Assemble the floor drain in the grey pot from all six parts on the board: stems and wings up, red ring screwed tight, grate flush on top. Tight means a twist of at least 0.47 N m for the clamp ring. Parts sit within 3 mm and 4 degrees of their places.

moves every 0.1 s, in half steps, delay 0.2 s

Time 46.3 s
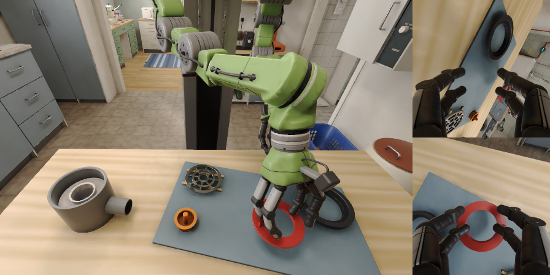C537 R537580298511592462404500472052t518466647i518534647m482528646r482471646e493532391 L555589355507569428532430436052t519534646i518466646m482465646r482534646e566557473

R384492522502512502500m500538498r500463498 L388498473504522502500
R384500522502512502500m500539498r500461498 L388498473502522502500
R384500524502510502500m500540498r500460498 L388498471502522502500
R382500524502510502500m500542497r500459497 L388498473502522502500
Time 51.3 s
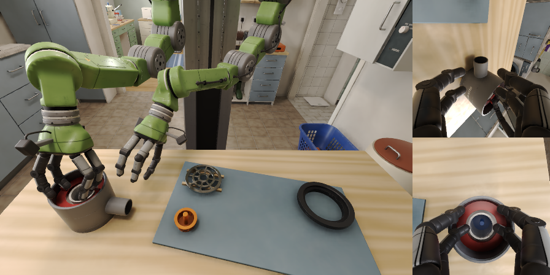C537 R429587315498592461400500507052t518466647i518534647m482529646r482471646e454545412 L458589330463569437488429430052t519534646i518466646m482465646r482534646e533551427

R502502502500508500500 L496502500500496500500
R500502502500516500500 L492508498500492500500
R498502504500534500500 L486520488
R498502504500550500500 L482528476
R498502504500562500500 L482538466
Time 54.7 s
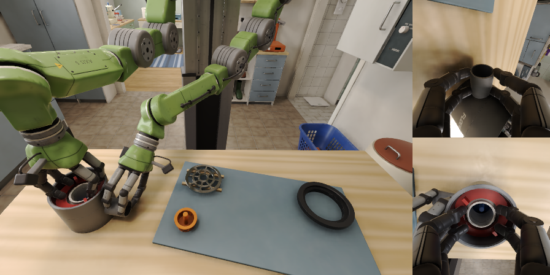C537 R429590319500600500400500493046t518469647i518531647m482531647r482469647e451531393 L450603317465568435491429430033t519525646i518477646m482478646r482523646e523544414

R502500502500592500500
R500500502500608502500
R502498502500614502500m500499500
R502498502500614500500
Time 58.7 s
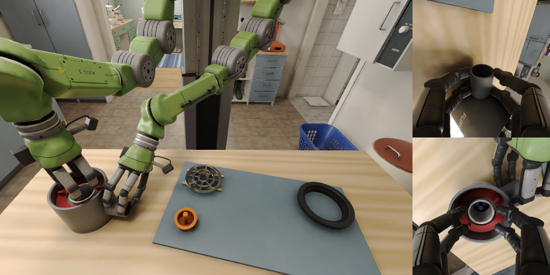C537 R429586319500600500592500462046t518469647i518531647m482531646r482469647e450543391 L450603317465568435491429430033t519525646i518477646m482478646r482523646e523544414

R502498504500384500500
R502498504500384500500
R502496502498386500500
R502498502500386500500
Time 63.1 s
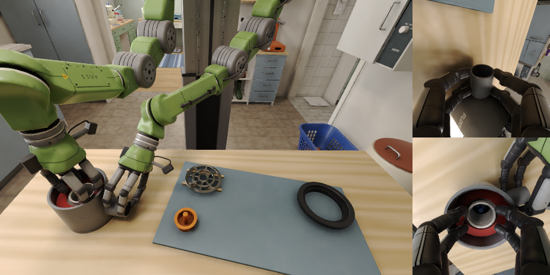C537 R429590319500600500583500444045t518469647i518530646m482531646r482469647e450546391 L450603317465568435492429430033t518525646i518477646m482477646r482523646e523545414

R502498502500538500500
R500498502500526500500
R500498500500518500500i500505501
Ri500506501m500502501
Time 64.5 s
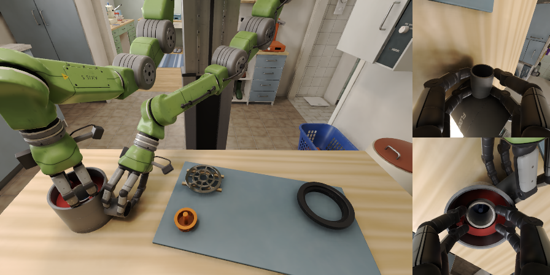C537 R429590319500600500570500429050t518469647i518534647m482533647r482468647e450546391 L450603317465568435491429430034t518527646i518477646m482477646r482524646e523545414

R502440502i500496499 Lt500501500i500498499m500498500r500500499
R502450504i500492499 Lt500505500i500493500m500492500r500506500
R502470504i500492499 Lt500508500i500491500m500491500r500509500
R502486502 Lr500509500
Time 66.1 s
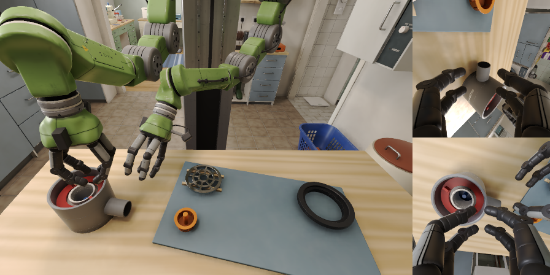C537 R443579318503599488591503541014t518483645i518514644m482514644r482487644e456543397 L466589333470570435495431428052t518534646i518466646m482466646r482535646e539554432

R554516485484390518500 L616498528506476498500
R554518483484390520500 L616498528504476498500
R560518483484390522500 L614498527502476498500
R562516483482390524500 L614500527502476498500
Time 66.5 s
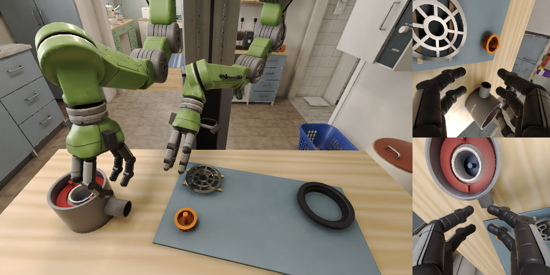C537 R454582314504598480532518593022t518480647i518519646m482519646r482481646e461545400 L489589338480572434506433426052t518534646i518466646m482466646r482535646e550558442

R566514483482390526500 L614500527502476498500
R570514485482392530500 L614500527502476498500
R574514487480394532500 L614500527500476498500
R576514489480394534500 L616500528498476498500
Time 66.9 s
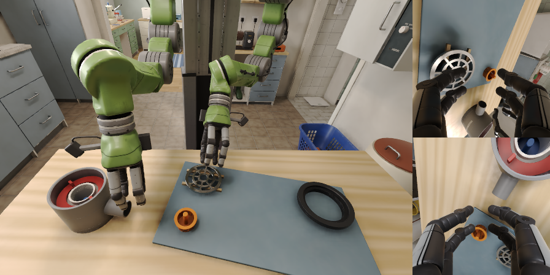C537 R467586310506596472453527584023t518480647i518519647m482519646r482481646e465547402 L513589344491573432517434427052t518534646i518466646m482466646r482535646e559560452

R576516493482396534500 L614500527498476496500
R572514495482400536500 L614500527498476496500
R562512497484416532500 L614500527498474498500
R548510499486436524500 L612502527496474498500
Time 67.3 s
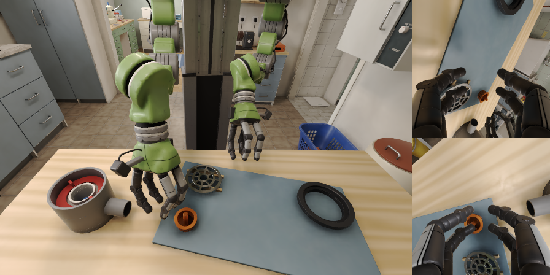C537 R483589307507593464404516523023t518480647i518519647m482519646r482481646e471549405 L537589349503573431528434431052t518534646i518466646m482466646r482535646e564560463

R530506502492460514500 L612500527496476498500
R514502502496480506500 L612500527496476498500
R502498502498494502500 L606500525494478498500
L594502523494480498500
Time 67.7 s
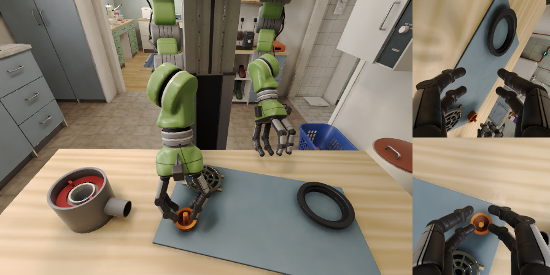C537 R492591306508591460402501482023t518480647i518519647m482519646r482481646e473550406 L560589354514571431539432438052t518534646i518466646m482466646r482535646e565559473

L570500517496484498500
L546500513496490498500
L524500506498494498500
hold
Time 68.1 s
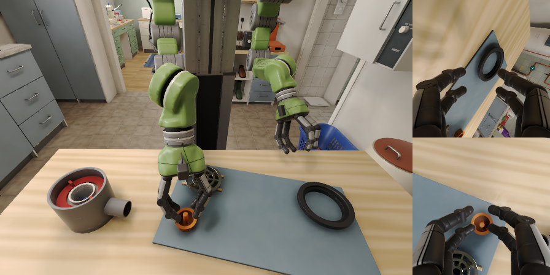C537 R492591307508591459402500481023t518480647i518519647m482519646r482481646e473550406 L577589358523569431546430445052t518534646i518466646m482466646r482535646e563559478

hold
hold
hold
hold
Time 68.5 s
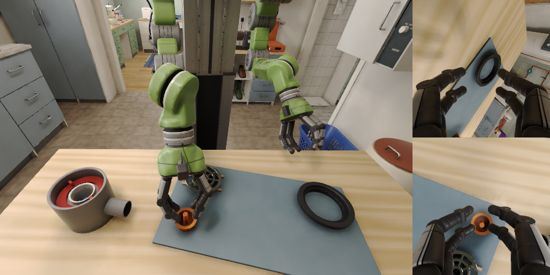C537 R492591306508591459402500481023t518480647i518519647m482519646r482481646e473550406 L579589359525568431546430446052t518534646i518466646m482466646r482535646e563559478

R498500502 L498500502
hold
L498500502
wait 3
R500500502
R500506502
R500514502
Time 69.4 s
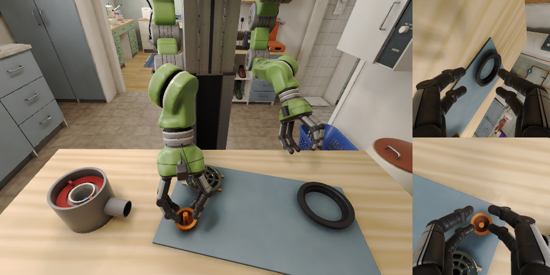C537 R492592306508591459402500481023t518480647i518519647m482519646r482481646e472550406 L579590359525568431546429446052t518534646i518466646m482466646r482535646e563559478

R500528502
R500540502
R500534502
R500522502t500504500i500497500m500498500r500502500
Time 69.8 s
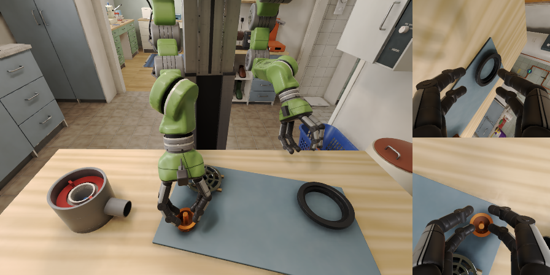C537 R492597306508591459402500481023t518480647i518519647m482519646r482481646e472552407 L579590359525568431546429446052t518534646i518466646m482466646r482535646e563559478

R500510502498500500500t500506500i500495500m500496500r500505500
Rt500506500i500495500m500496500
Rt500506500i500495500m500496500r500505500
Rt500506500i500495500m500496500r500505500
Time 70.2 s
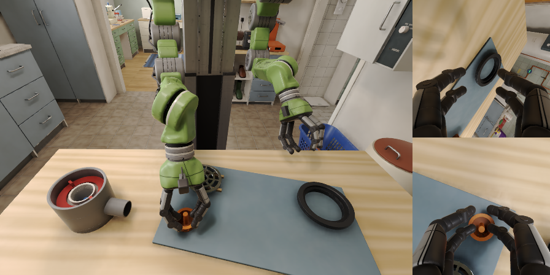C537 R492601306508591459402500481014t518486647i518516647m482516646r482484646e472553408 L579590359525568431546429446052t518534646i518466646m482466646r482535646e563559478

Rt500506500i500495500m500496500r500505500
Rt500506500i500495500m500496500r500505500
Rt500505500i500495500m500501500r500500499
Ri500495500m500501500r500500499
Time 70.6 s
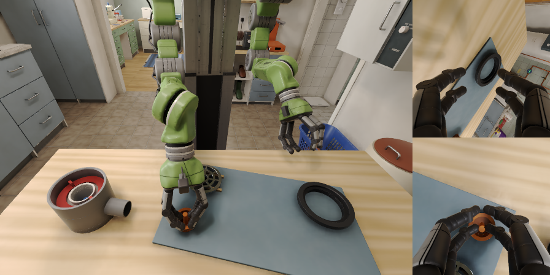C537 R492601306508591459402500481001t518493647i518510647m482514647r482488647e472553408 L579590359525568431546429446052t518534646i518466646m482466646r482535646e563559478

R498490502t500504498i500495498m500494498r500506498
R498474502t500513493i500481490m500479491r500521491
R500450502t500508495i500489494m500486495r500513495
R500434502t500503498i500496498m500494498r500506498
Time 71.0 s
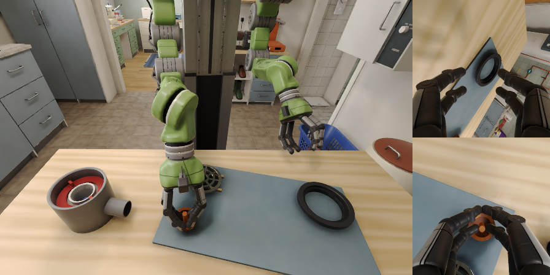C537 R492598306508591459402500481000t518496647i518507647m482513647r482490646e472552407 L579590359525568431546430446052t518534646i518466646m482466646r482535646e563559478

R500440502t500502498i500497498
R500460502t500502499
R500480502i500497498m500494498r500506498
hold
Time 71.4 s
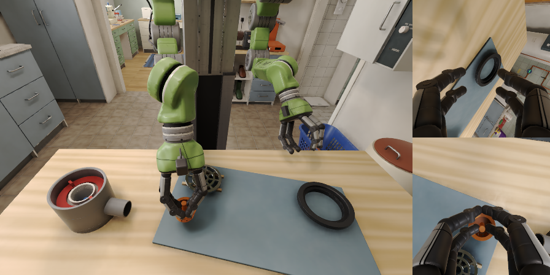C537 R492587307508591459402500481000t518495646i518508646m482513647r482489647e473549406 L579590359525568431546429446052t518534646i518466646m482466646r482535646e563559478

hold
hold
R492488502500502500500
R478476506500504500500
R454454509500510500500
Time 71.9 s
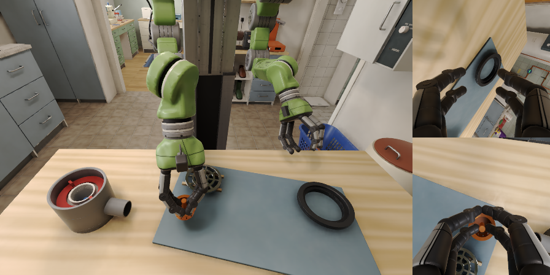C537 R492587307508591459402500481000t518495646i518508646m482513647r482489647e472548406 L579590359525568431546430446052t518534646i518466646m482466646r482535646e563559478

R430440515500516500500
R406446517500520500500
R392466519500522500500
R386484520502524500500
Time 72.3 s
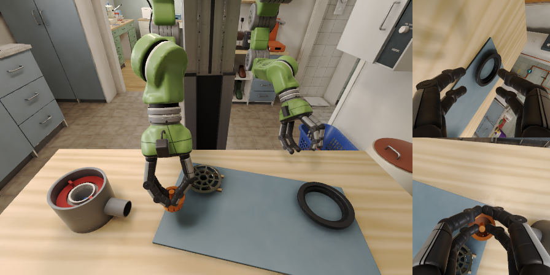C537 R481577308505591458401500489000t518495646i518508646m482513647r482489647e469546407 L579590359525568431546430446052t518534646i518466646m482466646r482535646e563559478

R386494520502526500500
R386498520500526502500
R386500520500524502500
R390498521500524502500
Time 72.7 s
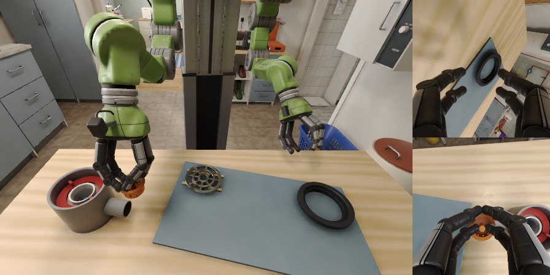C537 R457574312498591458400501507000t518495646i518508646m482513647r482489647e462546410 L579590359525568431546430446052t518534646i518466646m482466646r482535646e563559478

R396500519502524500500
R418500515502518500500
R442498511500512502500
R470498508500508502500
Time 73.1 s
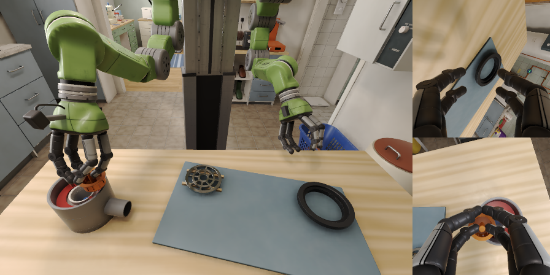C537 R434574316491591459403501523000t518495646i518508646m482513647r482489647e456546410 L579590359525568431546429446052t518534646i518466646m482466646r482535646e563559478

R488498506
hold
hold
hold
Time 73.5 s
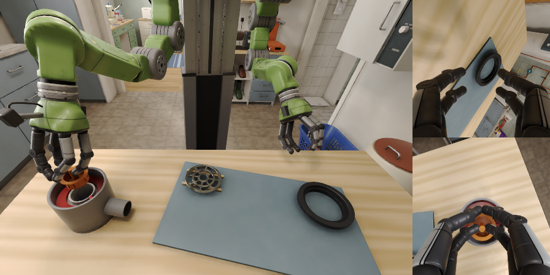C537 R428574317489591460404501527000t518495646i518508646m482513647r482489647e455546410 L579590359525568431546429446052t518534646i518466646m482466646r482535646e563559478

hold
R502504500
R502508498
R500518496
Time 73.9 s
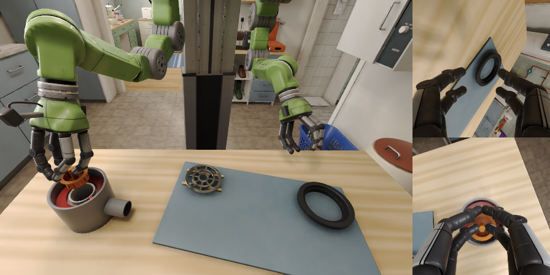C537 R428574317489591460404500527000t518495646i518508646m482513647r482489647e455546410 L579590359525568431546429446052t518534646i518466646m482466646r482535646e563559478

R500526496
R500534498
R500534498
R500536500
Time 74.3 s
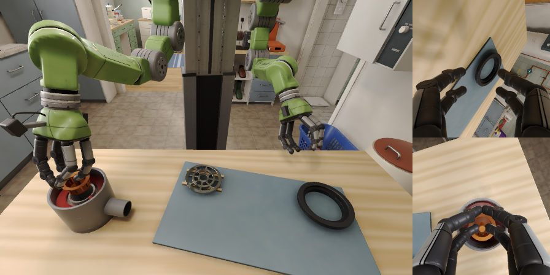C537 R428580316489591460404500527000t518495646i518508646m482513647r482489647e456548411 L579590359525568431546429446052t518534646i518466646m482466646r482535646e563559478

R500534502
R500526504
R502516502
R502508502
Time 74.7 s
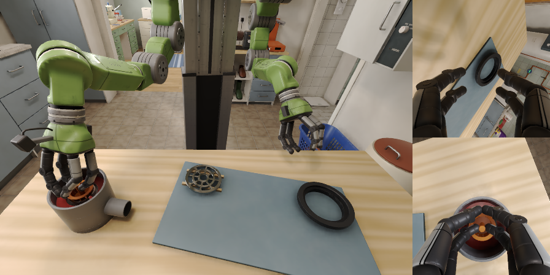C537 R428587315489591460404500527000t518495646i518508646m482513647r482489647e456551412 L579590359525568431546429446052t518534646i518466646m482466646r482535646e563559478

Rt500502499r500506498
Rt500498500i500500499m500497499r500503499
Rt500491500i500507500m500502499r500497499
Rt500487501i500511501m500505500r500493500
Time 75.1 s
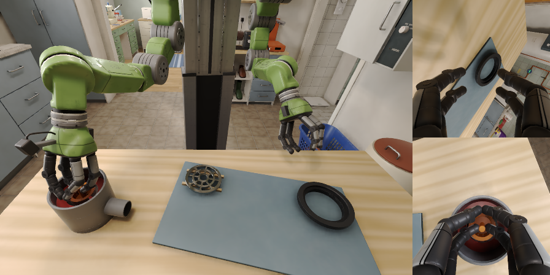C537 R428588315489591460404500527000t518495646i518508646m482513647r482489647e456551412 L579590359525568431546429446052t518534646i518466646m482466646r482535646e563559478

R500500502t500489500m500505500r500492500
Rt500494500
Ri500502500r500498500
hold
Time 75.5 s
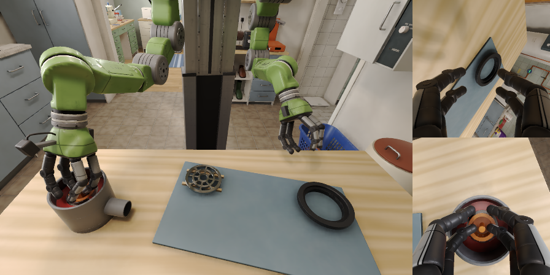C537 R428588315489591460404500527020t518482646i518518647m482518647r482482647e456551412 L579590359525568431546429446052t518534646i518466646m482466646r482535646e563559478

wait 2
R502488502
R504474502
R516454502500498500500
R532442502500494500500t500497500i500503500m500503500r500497500
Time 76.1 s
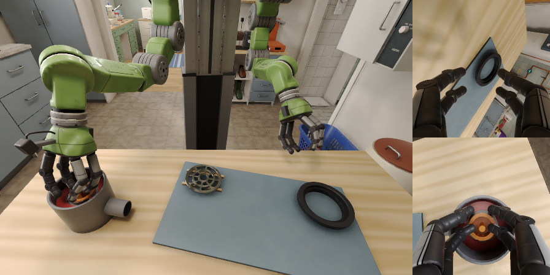C537 R429586315489591460404500527021t518481646i518519646m482519647r482481647e456550412 L579590359525568431546429446052t518534646i518466646m482466646r482535646e563559478

R560448503502488500500t500491500i500509500m500509500r500491500
R586466503502482500500t500486500i500514500m500514500r500486500
R604484503502480500500t500484500i500517500m500517500r500483500
R612494503502478498500t500483500i500518500m500518500r500482500
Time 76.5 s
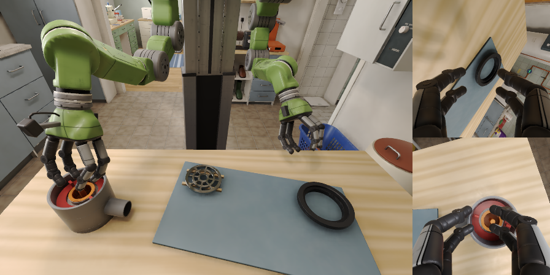C537 R440576315492591460402500520038t518473646i518526647m482526647r482474647e459548411 L579590359525568431546429446052t518534646i518466646m482466646r482535646e563559478

R616500504502478498500t500483500i500518500m500518500r500481500
R616504504502478498500t500482500i500519500m500519500r500481500
R614510505502478498500t500482500i500519500m500519500r500481500
R614514505502478498500t500483500i500518500m500518500r500482500
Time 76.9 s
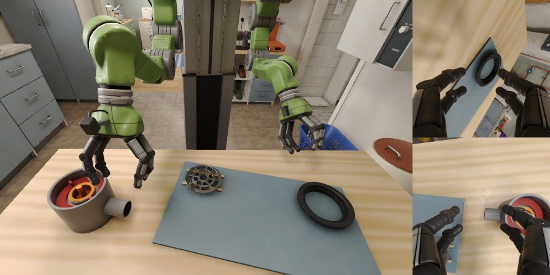C537 R464576316498592460400500505081t518451647i518548647m482548647r482451647e465548412 L579590359525568431546429446052t518534646i518466646m482466646r482535646e563559478

R614516503500478498500t500482499i500518499m500518499r500482499
R614516503500476498500t500483497i500518497m500518497r500482497
R612518505500476496500t500484495i500517494m500517494r500483494
R612518505498478496500t500491497
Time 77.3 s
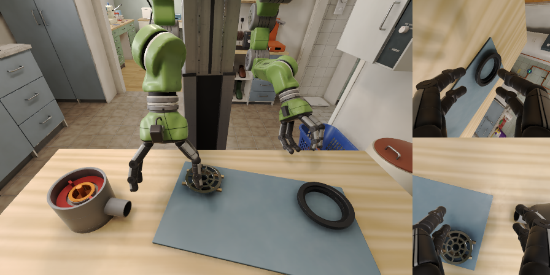C537 R488580316505592461401500488126t518427646i518572646m482572646r482428646e471549412 L579590359525568431546429446052t518534646i518466646m482466646r482535646e563559478

R614518505498478496500t500494497
R614518505498478498500
R614518505498476498500
R614518505496478498500i500501500
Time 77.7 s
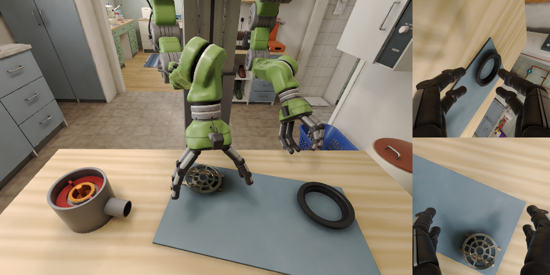C537 R512584317512592462404501473126t518417641i518582641m482582642r482417641e478549410 L579590359525568431546429446052t518534646i518466646m482466646r482535646e563559478

R612516505496478496500
R614518505496478496500
R612516505496478496500
R612518505496478496500
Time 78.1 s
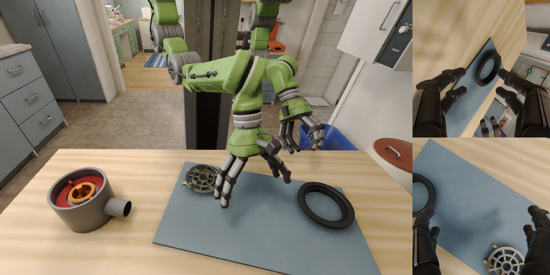C537 R536588318519591463409501458126t518416641i518584641m482583641r482417641e487548406 L579590359525568431546429446052t518534646i518466646m482466646r482535646e563559478

R612516505494476496500
R612518505494478496500
R612516505494478496500
R610516505494478496500
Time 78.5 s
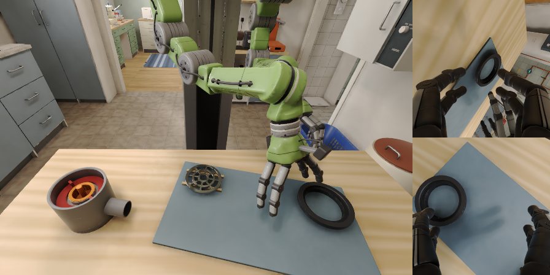C537 R561592319525590464417501444126t518416641i518584641m482583641r482417641e498545402 L579590359525568431546429446052t518534646i518466646m482466646r482535646e563559478

R600514505494480496500
R586512505494482496500
R560508503494488496500
R534504502496492498500
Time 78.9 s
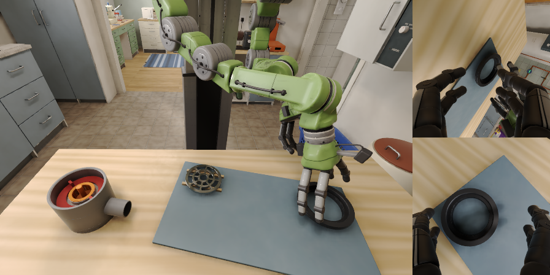C537 R582596320532588465426500433126t518416641i518584641m482583641r482417641e509538398 L579590359525568431546430446052t518534646i518466646m482466646r482535646e563559478

R512500500
hold
hold
hold
